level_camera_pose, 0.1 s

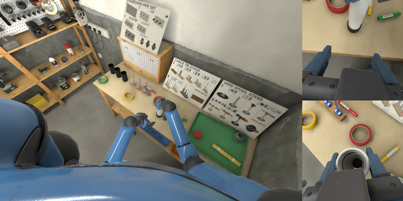R 68 772 485, -17 77 62, 96 0 26, 61. L -22 800 366, 41 79 46, 74 0 -67, 94. Base. Camera 944, 0 84 55, 100 0 0
R517693371483577562596500526061 L495700341541579546574500433094 B500500500

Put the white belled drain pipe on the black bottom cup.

R517698371484578560596500526051 L495700342541579546574500433094
